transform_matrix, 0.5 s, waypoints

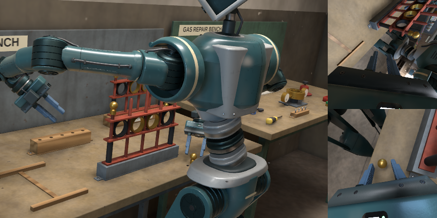R 233 -204 42, -29 50 -82, 86 50 0, 48. L 387 339 238, -52 -58 -62, -39 -49 78, 26. Base. Camera -728 1134 700, 62 -73 -29, -73 -67 12
right matrix: -0.409 0.865 -0.292 0.233 0.706 0.502 0.499 -0.204 0.579 -0.002 -0.816 0.042; gripper: 0.048
left matrix: 0.757 -0.394 -0.522 0.387 -0.653 -0.485 -0.581 0.339 -0.024 0.781 -0.624 0.238; gripper: 0.026
base: 0.000 0.000 0.000

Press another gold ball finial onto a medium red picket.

right matrix: -0.407 0.867 -0.287 0.228 0.714 0.497 0.493 -0.197 0.570 -0.004 -0.822 0.030
left matrix: 0.757 -0.393 -0.522 0.387 -0.653 -0.486 -0.581 0.339 -0.026 0.781 -0.624 0.239
